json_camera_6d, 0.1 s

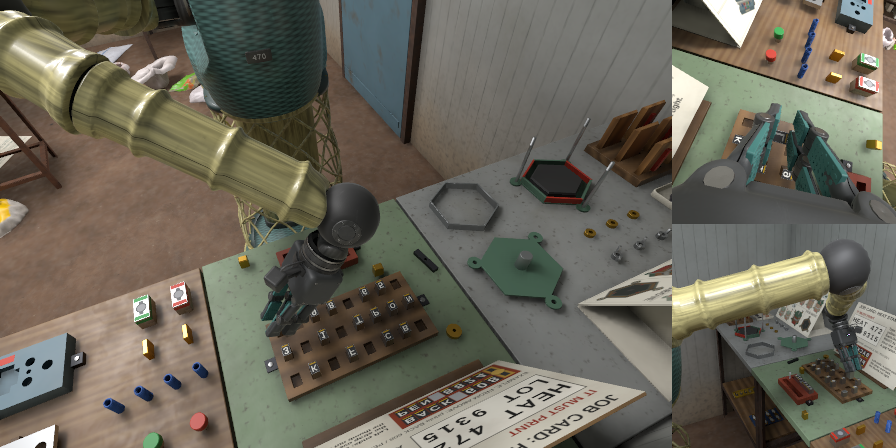R -91 157 598, -46 73 51, -39 -68 63, 19. Base. Camera 1529, -6 -65 -76
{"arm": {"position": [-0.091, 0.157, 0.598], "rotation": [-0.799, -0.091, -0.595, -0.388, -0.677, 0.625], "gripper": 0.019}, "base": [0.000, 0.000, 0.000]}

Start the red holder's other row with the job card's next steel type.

{"arm": {"position": [-0.098, 0.117, 0.632], "rotation": [-0.800, -0.091, -0.594, -0.382, -0.686, 0.620], "gripper": 0.008}, "base": [0.000, 0.000, 0.000]}
